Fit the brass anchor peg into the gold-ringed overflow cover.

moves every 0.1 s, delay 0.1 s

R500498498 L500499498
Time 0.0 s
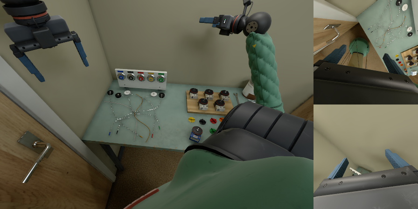C548 R564552433437517576576533556110e638638321 L435556333500600500578500563110e406430231

R500496498 L500497498
R500492498e500494501 L500492498e501496507
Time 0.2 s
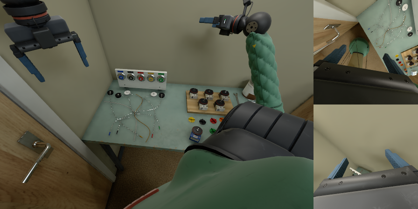C548 R564552433437517576576533556110e638638321 L435556333500600500578500563110e406430231

R500486498e499488500 L500486498e501489507
R500480498e499481500 L500481498e501483508
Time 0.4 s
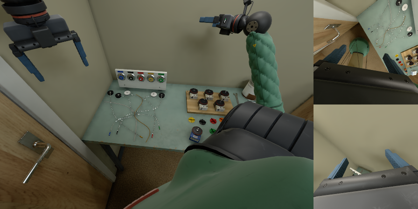C548 R564552433437517576576533556110e638639321 L435555333500600500578500563110e406430230

R500476498e500478502 L500477498e500482507
R499471498e501475505 L499472499e499481504
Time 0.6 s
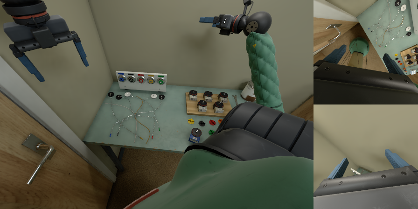C548 R564551433437517576576533556110e638638321 L435555332500600500578500563110e405429230

R499473498e501476504 L499474499e499481505
R500477498e500479501 L500477498e500481507
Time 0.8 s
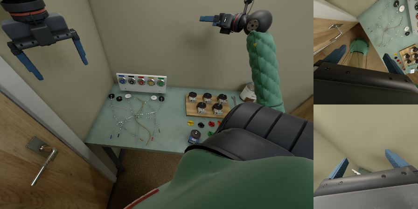C548 R564550433437517576576533556110e638638322 L435554333500600500578500563110e405431230

R500478498e499480500 L500479498e501481508
R500476499e500478501 L500477498e501480507
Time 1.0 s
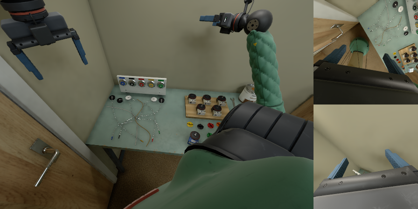C548 R564550433437517576576533556110e638637322 L435554333500600500578500563110e405429230

R500477498e500478500 L500478498e501480508
R500478498e499479500 L500478498e501480508
